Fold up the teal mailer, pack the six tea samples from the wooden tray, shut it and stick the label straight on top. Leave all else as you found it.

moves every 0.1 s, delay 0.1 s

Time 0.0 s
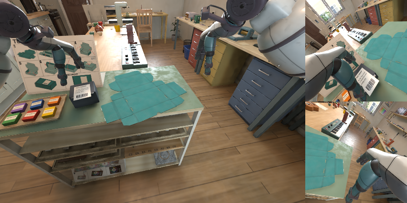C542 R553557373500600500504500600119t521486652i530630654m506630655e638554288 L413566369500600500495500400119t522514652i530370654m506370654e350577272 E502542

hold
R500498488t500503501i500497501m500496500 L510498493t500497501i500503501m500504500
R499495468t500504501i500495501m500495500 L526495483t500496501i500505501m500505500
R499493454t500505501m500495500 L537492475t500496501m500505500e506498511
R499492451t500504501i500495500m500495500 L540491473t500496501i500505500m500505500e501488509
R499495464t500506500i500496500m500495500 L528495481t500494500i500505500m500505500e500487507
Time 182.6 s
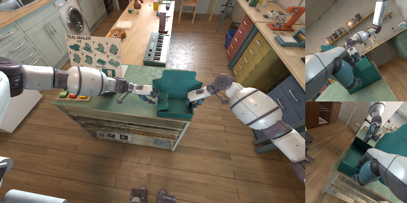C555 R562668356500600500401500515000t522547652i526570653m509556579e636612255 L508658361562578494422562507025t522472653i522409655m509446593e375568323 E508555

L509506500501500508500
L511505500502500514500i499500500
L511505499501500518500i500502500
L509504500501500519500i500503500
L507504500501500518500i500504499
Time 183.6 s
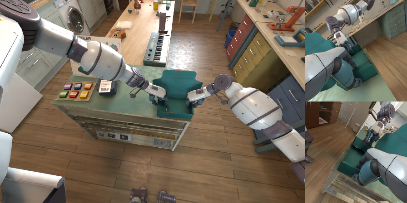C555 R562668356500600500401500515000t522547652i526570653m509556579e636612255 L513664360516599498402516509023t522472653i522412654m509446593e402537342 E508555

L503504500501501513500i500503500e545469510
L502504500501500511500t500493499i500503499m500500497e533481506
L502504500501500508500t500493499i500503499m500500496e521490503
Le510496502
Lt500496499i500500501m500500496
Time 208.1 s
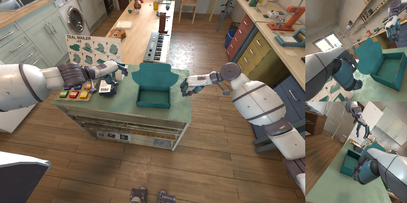C555 R549644364475597506407474525000t521550653i530565655m506563654e632615256 L454623374523591533439540432053t521479653i530406655m506406655e335559272 E508555

L490513484492500506500e498502494
R500501500 L491513483492501505500e498503493
L493511482492502505500e499502495
L494508484492503505500e499501496
L496508485493503504500e499502497
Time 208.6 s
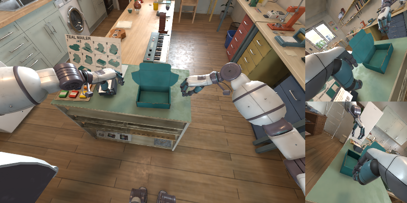C555 R549644364475596507407474525000t521550653i530565655m506563654e632615256 L448631365513597519435522428053t521479653i530406655m506406655e334560269 E508555

L497506487494502503500e499501497
L497505489495502502500e500502498
L498502492497502501500
L499503494498501501500
Ri500497499
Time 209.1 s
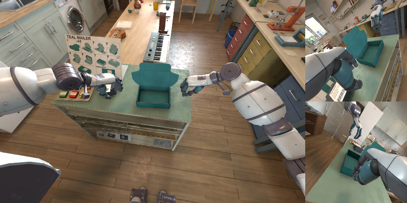C555 R549644364475597506407474525000t521550653i530565655m506563654e632615256 L446634357508599509431512429053t521479653i530406655m506406655e333560267 E508555

hold
L500500500
Rt501503500
hold
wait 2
L500500499
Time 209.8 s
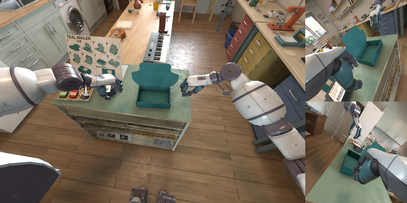C555 R549644364475597506407474525000t521550653i530565655m506563654e632615256 L446634357508599508430511429053t521479653i530406655m506406655e333560267 E508555

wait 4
Ri500498499
hold
hold
hold
L485502505499489500500
L470505510498477500500
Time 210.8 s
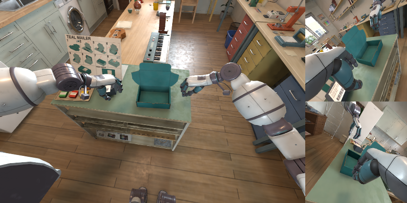C555 R549644364475597506407474525000t521551653i531565655m506563654e632615256 L445634357508599508432511428053t521479653i530406655m506406655e333560267 E508555

L462507512498471499500
Ri499497499 L460508512499469500500
L459508514499468500500
L459508514499467500500
L459508514498467500500
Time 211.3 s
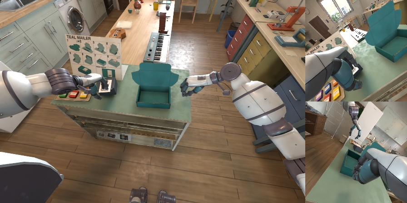C555 R549644364475596506407474525000t521551653i530565655m506563654e632615256 L424638364505600507481508402053t521479653i530406655m506406655e331556262 E508555

L459508514498467501500
L459508514499467501500
L458508514499467501500
L458508514498468501500
L459509514498468501500
